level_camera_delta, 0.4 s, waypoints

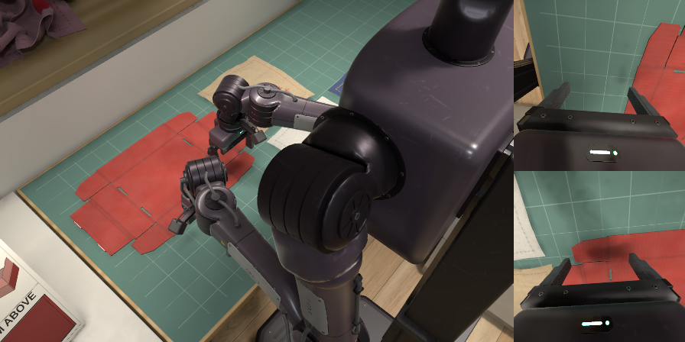R -32 938 769, 0 100 0, -67 0 -75, 110. L -75 929 544, 0 100 0, -75 0 66, 110. Base. Camera 979, 2 79 61, 100 -3 0

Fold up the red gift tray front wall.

R448504530500500500500 L499500500 B500500500
